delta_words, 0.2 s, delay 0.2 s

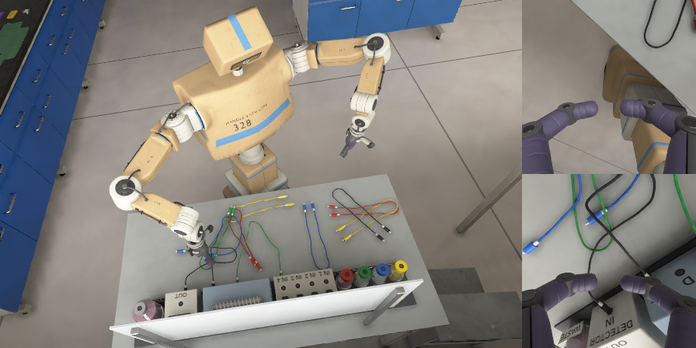R -333 1198 423, -6 100 -8, 82 0 -57, 23, tips 0 -20 130, 0 19 131. L 275 1140 862, -10 99 9, -65 0 -76, 21, tips 0 19 130, 0 -19 131. Base. Camera 1312, -7 83 56, 100 9 0

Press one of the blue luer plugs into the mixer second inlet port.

R left 44 down 15 away 21 tipnear 1 cw 33 tipleft 1 open 1t500500500i500500500 L right 0 open 1t500500500i500500500 B500500500
